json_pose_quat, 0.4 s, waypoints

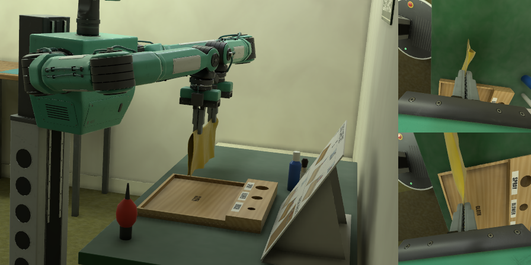R 495 -68 181, -1 0 -100, 98 20 -1, 3. L 458 118 181, 1 0 -100, 98 20 1, 2. Base. Camera 1283 -1786 580, -41 89 -21, 90 43 7
{"right": {"position": [0.495, -0.068, 0.181], "rotation": [0.001, -0.634, -0.774, 0.003], "gripper": 0.003}, "left": {"position": [0.458, 0.118, 0.181], "rotation": [0.002, 0.633, 0.774, 0.002], "gripper": 0.002}, "base": [0.000, 0.000, 0.000]}

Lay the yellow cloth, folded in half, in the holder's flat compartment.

{"right": {"position": [0.497, -0.214, 0.176], "rotation": [0.001, -0.634, -0.773, 0.005], "gripper": 0.006}, "left": {"position": [0.457, -0.027, 0.177], "rotation": [0.001, 0.630, 0.777, 0.002], "gripper": 0.000}}
